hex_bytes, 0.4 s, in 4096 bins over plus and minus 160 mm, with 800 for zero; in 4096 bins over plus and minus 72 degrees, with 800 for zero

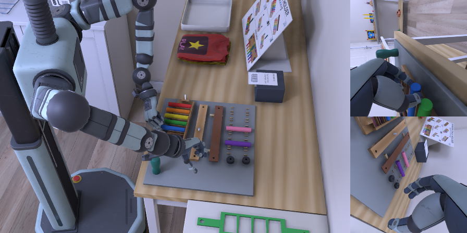R 37 971 759, 48 85 -23, 42 0 91, 51, tips 13 8 105, 20 71 105, 5 71 105, -8 34 56. L -89 1093 1027, 59 80 -15, 25 0 97, 6, tips 13 -25 104, 13 -52 104, 6 -36 59, -8 -34 54. Base. Camera 1908, -3 71 70, 100 4 0

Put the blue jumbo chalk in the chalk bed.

8008008008008008005C880080080080080080080080080080080080058B7DA88A7EB81B7E1D767E98968277E475E82C7F480684180480181D800800800
